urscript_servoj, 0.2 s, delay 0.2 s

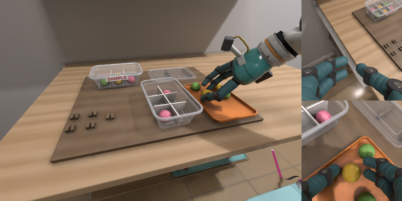R joints 18 58 -14 122 55 -64 76, 456 -259 39, 50 34 -80, 75 -63 20, 37, tips 0 -28 146, 12 26 146, -12 26 147. L joints 52 109 -54 132 -96 27 -76, 433 302 172, 54 -37 -75, -57 -82 -1, 12, tips 0 15 146, 12 -14 147, -12 -14 147. Torso joints 467. Base. Head -14 36. Camera 192 -22 231, 78 -20 -59, -25 -97 0
servoj([0.3159, 1.0111, -0.2403, 2.1229, 0.9547, -1.1113, 1.3319]) # right
rq_move(181) # right
set_thumb([0.000, -0.028, 0.146]) # right
set_index([0.012, 0.026, 0.146]) # right
set_middle([-0.012, 0.026, 0.147]) # right
servoj([0.9123, 1.9027, -0.9451, 2.3039, -1.6760, 0.4703, -1.3247]) # left
rq_move(230) # left
set_thumb([0.000, 0.015, 0.146]) # left
set_index([0.012, -0.014, 0.147]) # left
set_middle([-0.012, -0.014, 0.147]) # left
set_torso([0.467])
set_base([0.000, 0.000, 0.0000])
set_head([-0.2492, 0.6298])

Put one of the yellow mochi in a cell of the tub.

servoj([0.3164, 1.0117, -0.2395, 2.1235, 0.9555, -1.1121, 1.3324]) # right
rq_move(211) # right
set_thumb([0.000, -0.020, 0.146]) # right
set_index([0.012, 0.019, 0.146]) # right
set_middle([-0.012, 0.019, 0.147]) # right
set_middle([-0.012, -0.013, 0.147]) # left
set_head([-0.2497, 0.6272])
